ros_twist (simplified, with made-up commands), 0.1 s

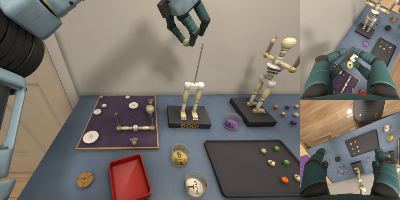R 381 -281 298, 0 0 -100, 0 100 0, 112, tips 19 -66 131, 19 66 131, -19 66 131, -19 -66 131. L 561 65 305, 46 -36 -81, -62 -79 0, 15, tips 19 15 131, 19 -16 131, -19 -16 131, -19 16 131. Base. Head 20 37. Camera 134 29 402, 75 27 -61, 34 -94 0

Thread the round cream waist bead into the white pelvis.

right_twist: {linear: {x: 0.000, y: 0.000, z: 0.000}, angular: {x: 0.00, y: 0.00, z: 0.00}}
right_gripper: {position: 0.112}
right_thumb: {thumb_x: 0.000, thumb_y: 0.000, thumb_z: 0.000}
right_index: {index_x: 0.000, index_y: 0.000, index_z: 0.000}
right_middle: {middle_x: 0.000, middle_y: 0.000, middle_z: 0.000}
right_ring: {ring_x: 0.000, ring_y: 0.000, ring_z: 0.000}
left_twist: {linear: {x: 0.030, y: -0.078, z: 0.008}, angular: {x: 0.00, y: 0.01, z: -0.18}}
left_gripper: {position: 0.015}
left_thumb: {thumb_x: 0.000, thumb_y: 0.000, thumb_z: 0.000}
left_index: {index_x: 0.000, index_y: 0.000, index_z: 0.000}
left_middle: {middle_x: 0.000, middle_y: 0.000, middle_z: 0.000}
left_ring: {ring_x: 0.000, ring_y: 0.000, ring_z: 0.000}
cmd_vel: {linear: {x: 0.000, y: 0.000}, angular: {z: 0.00}}
head: {pan: 0.00, tilt: 0.00}
